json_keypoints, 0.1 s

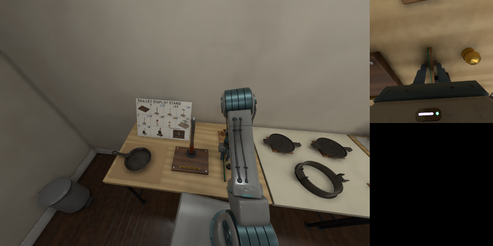R 470 -7 15, -23 -1 -97, 4 -100 0, 28. Base. Camera 3 168 792, 68 15 -71, 22 -98 0
{"arm": {"points": [498.1, -6.0, 131.6, 469.4, 16.9, 14.9, 471.4, -30.6, 14.8]}, "base": [0.0, 0.0, 0.000]}

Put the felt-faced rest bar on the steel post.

{"arm": {"points": [497.9, -6.1, 131.4, 469.3, 16.8, 14.7, 471.3, -30.7, 14.6]}, "base": [0.1, 0.0, 0.000]}
